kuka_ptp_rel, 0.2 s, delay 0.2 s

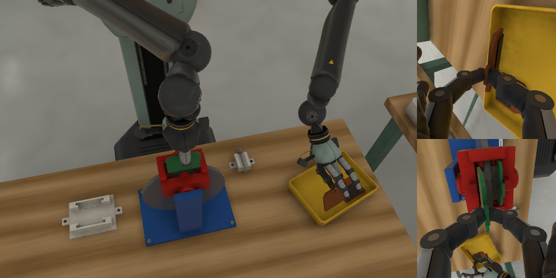R joints 126 -10 -134 59 -70 62 -27, 592 9 360, -13 0 -99, -99 0 13, 0, tips 0 -8 144, 23 88 141, 0 7 146, -23 88 141. L joints 91 65 -122 100 -27 -36 129, 643 448 109, 65 21 -73, -69 -22 -69, 0, tips 0 9 144, 23 -78 145, 0 -6 146, -23 -78 145. Torso joints 707. Base. Camera 1056 -46 1078, -55 14 -82, 23 97 1

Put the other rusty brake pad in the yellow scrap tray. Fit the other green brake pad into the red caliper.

R: PTP_REL {A1 -0.47, A2 0.12, A3 0.22, A4 0.13, A5 0.19, A6 -0.61, A7 0.29}
L: PTP_REL {A1 -0.77, A2 -0.40, A3 -0.08, A4 -0.56, A5 0.90, A6 -0.04, A7 -0.23}
